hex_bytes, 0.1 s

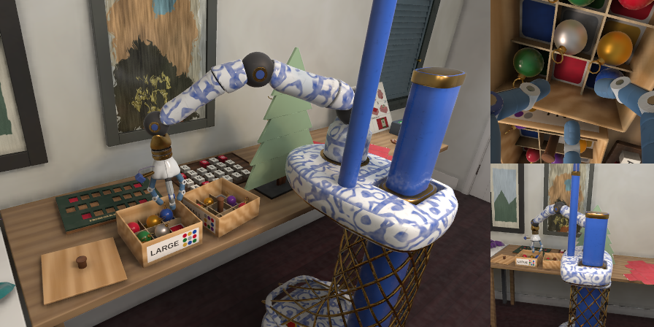R -202 595 945, 14 99 -6, -35 11 93, 51, tips 0 -33 146, 29 17 147, -29 17 146. Base. Camera 707, 2 43 90, 100 -6 0

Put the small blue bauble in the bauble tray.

6FA8F07DA84F7DB889A20800800800800800800800800800800800800
